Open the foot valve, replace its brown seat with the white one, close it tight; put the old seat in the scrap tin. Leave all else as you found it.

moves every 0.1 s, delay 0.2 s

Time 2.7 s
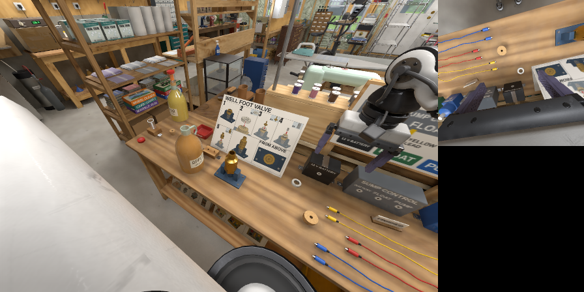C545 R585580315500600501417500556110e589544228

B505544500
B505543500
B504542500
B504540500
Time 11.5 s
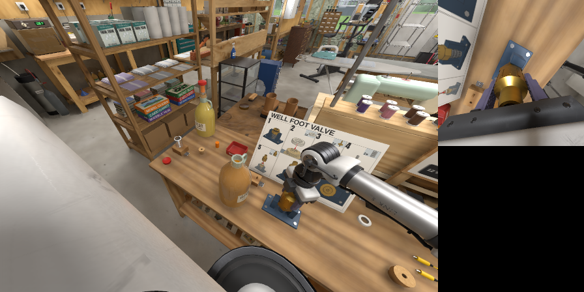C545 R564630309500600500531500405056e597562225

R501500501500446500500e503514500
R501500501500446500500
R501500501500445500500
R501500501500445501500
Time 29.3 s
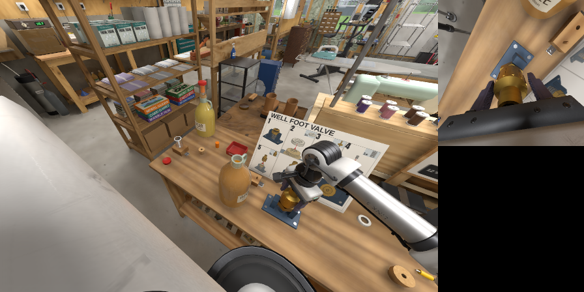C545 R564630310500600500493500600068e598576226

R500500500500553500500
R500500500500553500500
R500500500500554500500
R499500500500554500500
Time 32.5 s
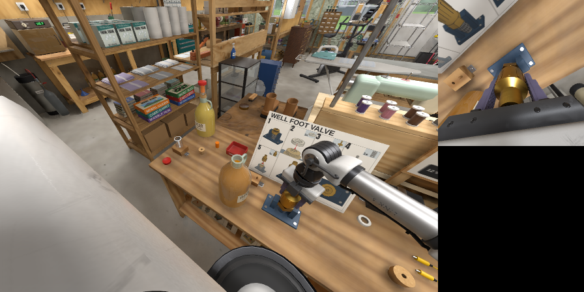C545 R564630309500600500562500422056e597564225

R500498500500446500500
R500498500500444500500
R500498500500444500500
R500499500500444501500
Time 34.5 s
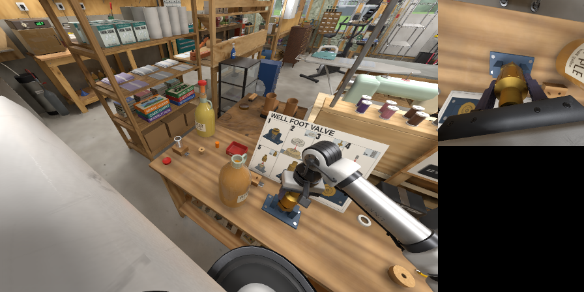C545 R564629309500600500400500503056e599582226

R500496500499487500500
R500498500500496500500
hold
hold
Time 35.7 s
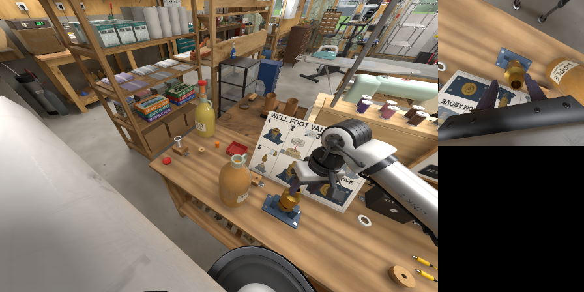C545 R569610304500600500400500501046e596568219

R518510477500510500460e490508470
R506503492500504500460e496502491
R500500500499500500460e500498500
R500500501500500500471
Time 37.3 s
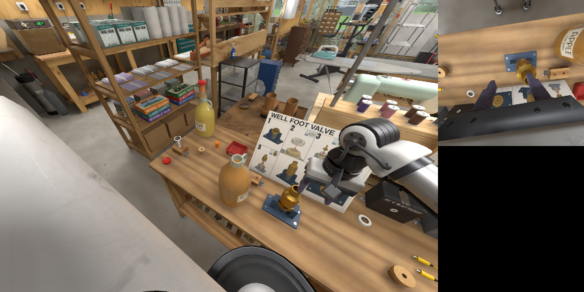C545 R570607302500600500415500553075e593559216

R489505514500519500500
R490509513500519500500
R493522509500518500500
R496534504500516500500
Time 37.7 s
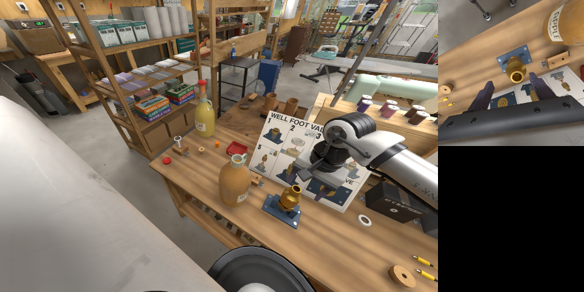C545 R565609308500600500434501575075e594555223

R498537502501511500500
R499533501501506500500e503510501
R500527500
R500522500500501500500
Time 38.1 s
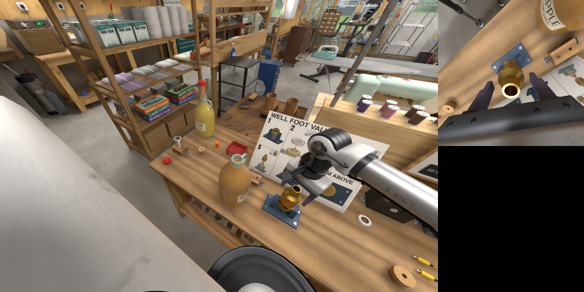C545 R564623310500600500448500585075e596559225

R500513500
hold
hold
R500500500500500500460
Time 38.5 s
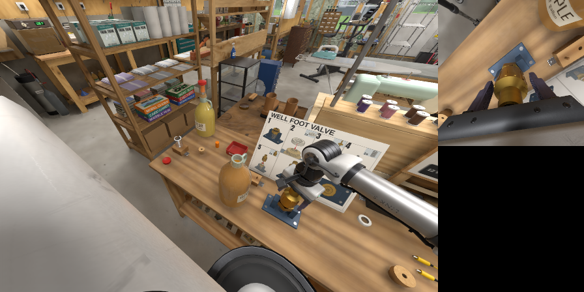C545 R564629309500600500448500586075e596561225

R500500500500500500460
R500500500500500500460
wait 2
R500500500500500500460
R500500500500500500490
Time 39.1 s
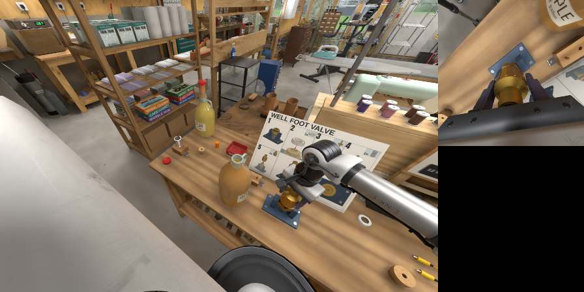C545 R564629309500600500448500586055e596561225

R500500500500500500490
R500500500500500500490
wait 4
R500500500500492500500
R500499500500482500500
R500499500500471500500
R500499500500460500500
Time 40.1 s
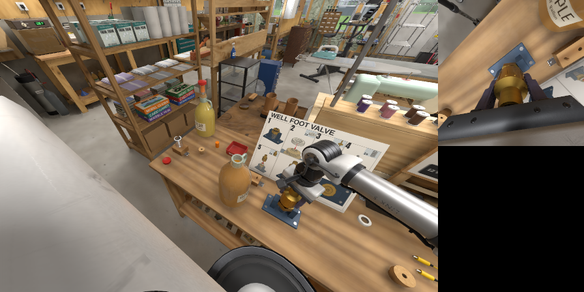C545 R564629309500600500443500582055e596562225

R499500499500455500500
R500500499500455500500
R500500500500454500500
R501499501500456500500
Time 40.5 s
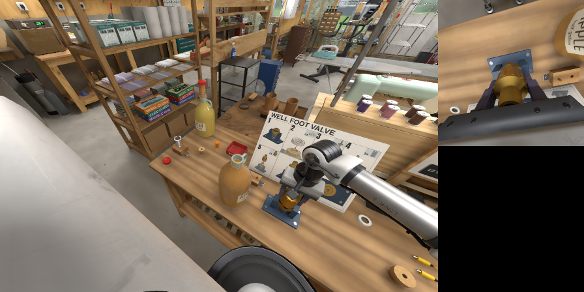C545 R564629309500600500409500542056e597565225

R500498500500464500500
R500496500500473500490
R500496499500484500490
R500496500500493500490
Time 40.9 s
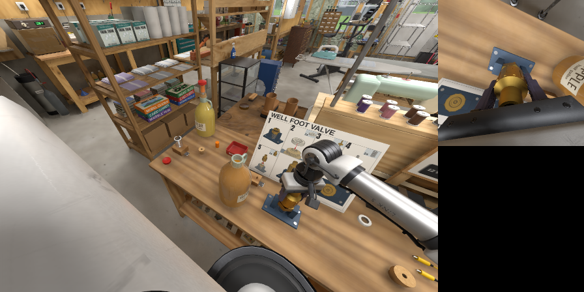C545 R564629310500600500400500490056e598568225

hold
hold
hold
hold
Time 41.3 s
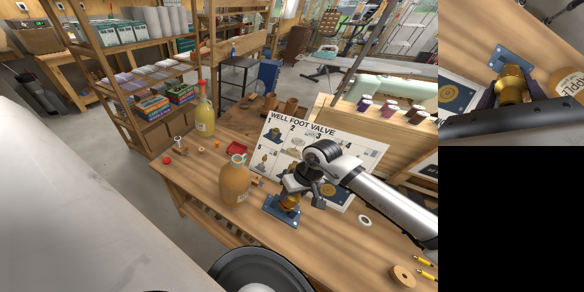C545 R564628310500600500402500481055e598568225

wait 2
R500494500
R500488500
R500483499
R501478499
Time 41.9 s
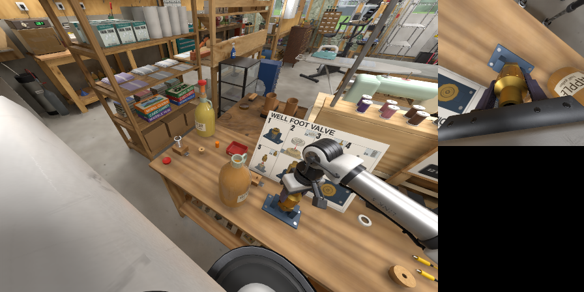C545 R564626309500600500402500481055e597567225

R502468498500501500500
R504462495500504500500
R511470486500509500500
R517484478500514500500
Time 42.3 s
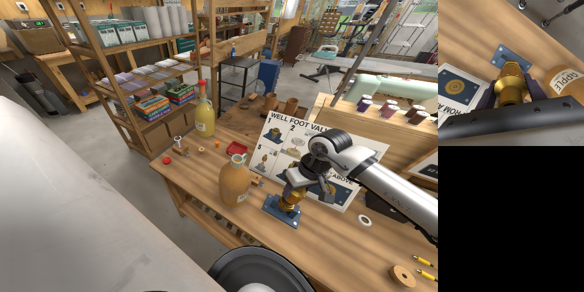C545 R564615309500600500402500482055e596561223

R522498473500517500500
R523507472499519500500
R523512471499519500500e487504464
R523514471500519500500e485505465
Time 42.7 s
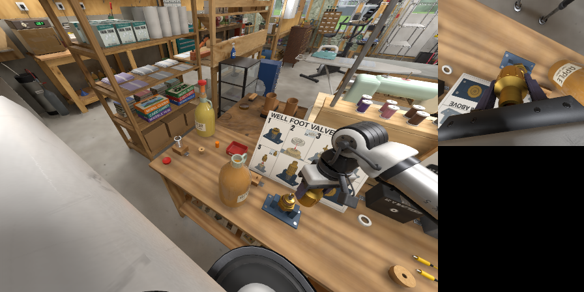C545 R572611300500600500400500503055e592561210

R522519473500519500500e486509467
R520526475500519500500e487513472
R515538481500517500500e491517480
R510547488500515500500
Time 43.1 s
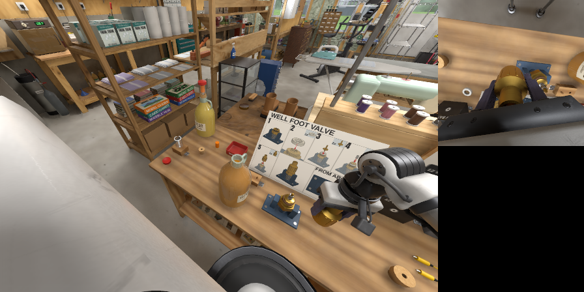C545 R582618288500600500405500530055e586565196

R505551495500512500500
R502550498500509500500
R500538500500505499500
R499525500500503499500
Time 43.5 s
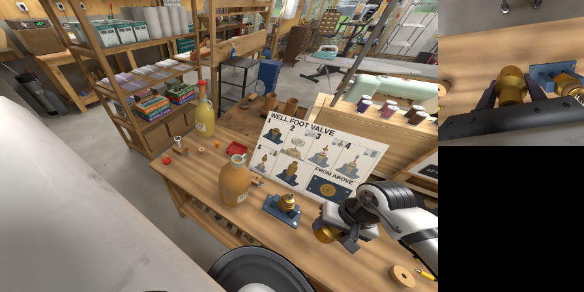C545 R586639283499600500413500549055e585575193

R499515501
R500511501500501500519
R500506500
hold
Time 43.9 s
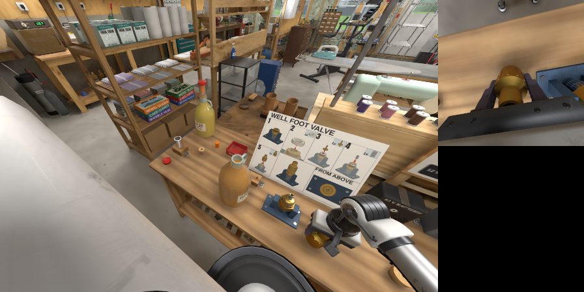C545 R586650283500600500415500553055e586579194

hold
hold
hold
hold
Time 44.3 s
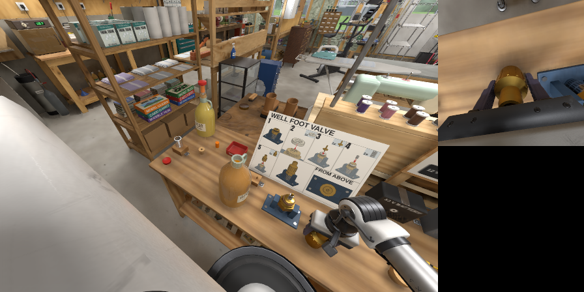C545 R586651283500600500415500553074e586579193

hold
R500491500
R500480500
R500465500
R500454500
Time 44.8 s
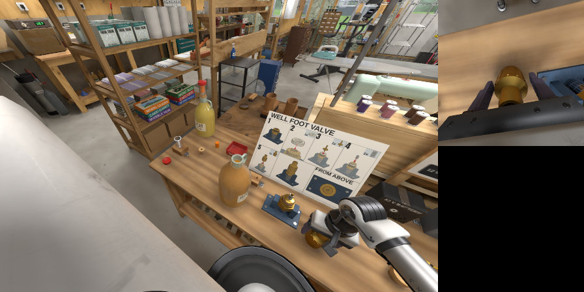C545 R586648283500600500415500553074e586577193

R499449501500501500500
R496450504500504500460
R491458511500510501460
R485469518500515501460
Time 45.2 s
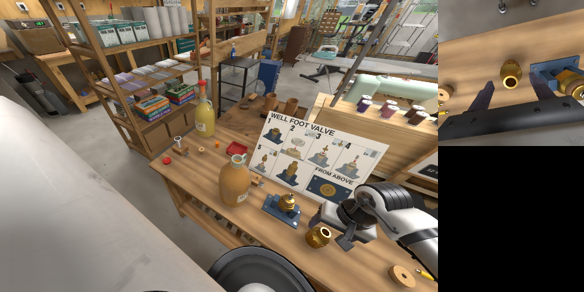C545 R585629284501600500416500554074e585566193

R482481522500517500500
R482488523500518500500
R482491523500519500465
R482491523500519500500
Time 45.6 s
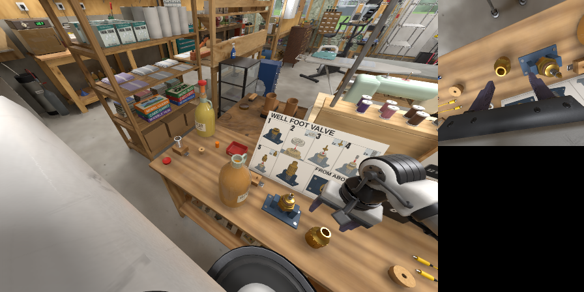C545 R579617291500600500429500571057e588558202

R481491522500518500500
R482492522500518500500
R482494523500518500500
R483497522500518500500e508498526
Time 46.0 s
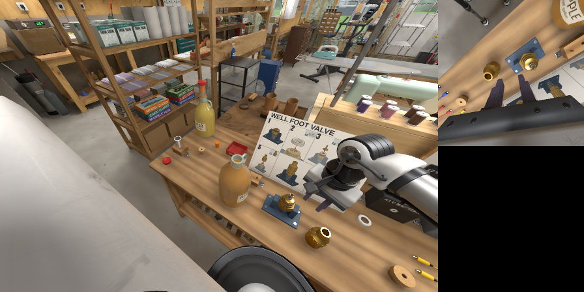C545 R571613301500600500451501587030e590551214

R487508516501514500500e510514522
R491520511501509501500e510519514
R496523505
R498518501500501500500
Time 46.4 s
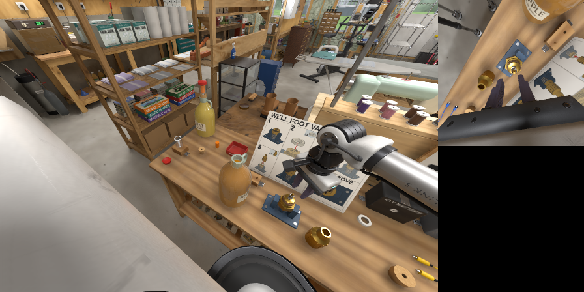C545 R565614309500600500472500596030e594553223

R499510500
hold
hold
hold
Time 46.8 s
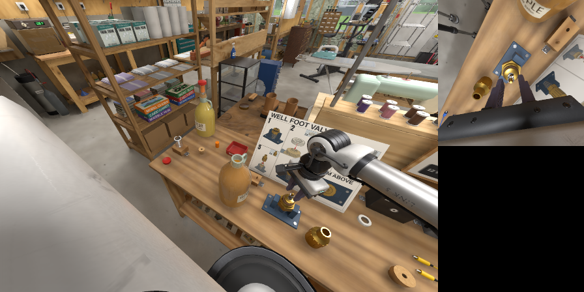C545 R564621310500600500474500597030e595555224

R501500500500500500470
hold
R500500500
hold
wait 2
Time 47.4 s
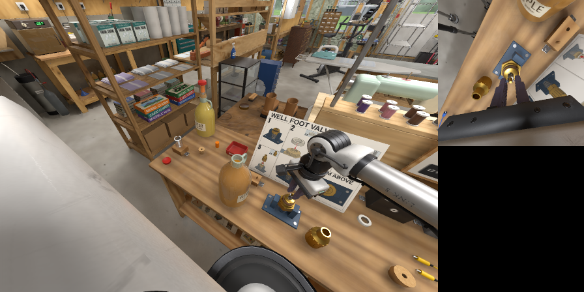C545 R564621310500600500474500597007e595555224

hold
hold
R500491500
R500481500
R499472502
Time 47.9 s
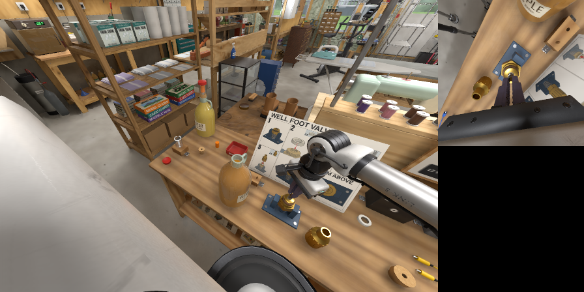C545 R564620310500600500474500597007e594555224

R496469506
R488476516
R481489527e505499537
R476499535e507508550
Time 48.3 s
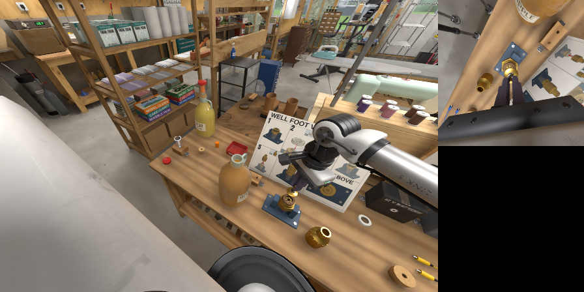C545 R562608313500600500474500597007e593550228

R473505540e504507555
R471506542
R470506542
R470506543
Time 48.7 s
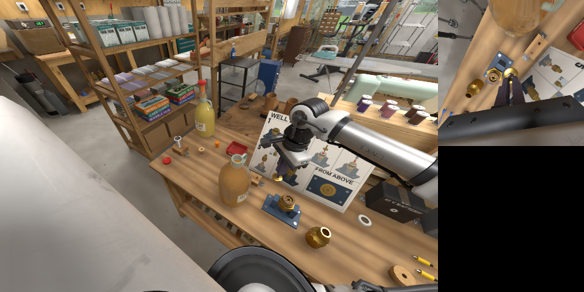C545 R551609329500600500474500597007e595551250

R471508542
R475515535
R481523526
R489524515
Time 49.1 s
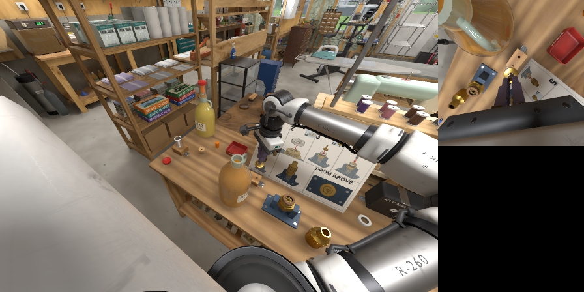C545 R539613346500600500474500597007e590552271

R496521506
R499512501500500500500
R500504500
hold
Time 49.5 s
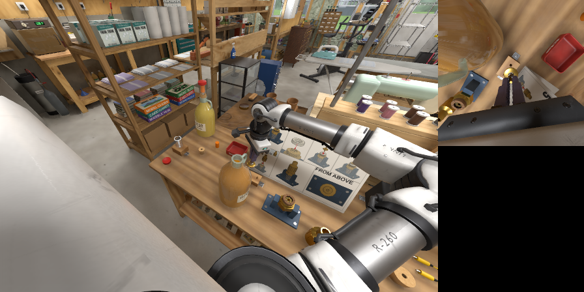C545 R536622350500600500474500597007e589556277

hold
R500510500
R500520499
R499525499
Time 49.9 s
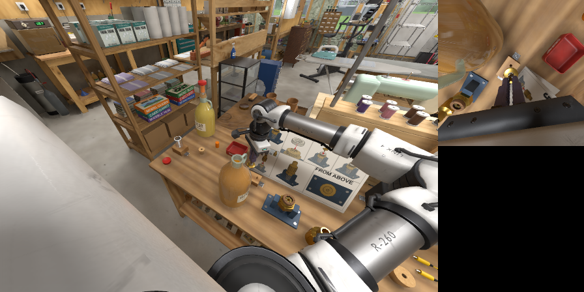C545 R536623350500600500474500597007e589556277

R499524500
R499522500
R500519500
R500517499
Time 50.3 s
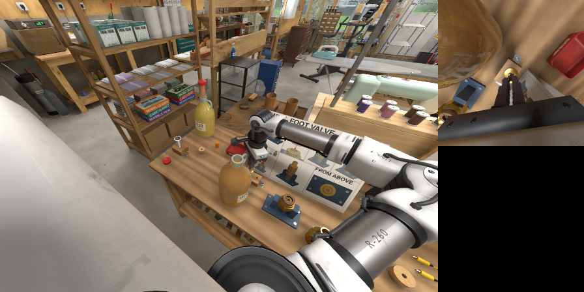C545 R536634350500600500474500597007e590561279

R500515500500500500523
R500509500
hold
hold
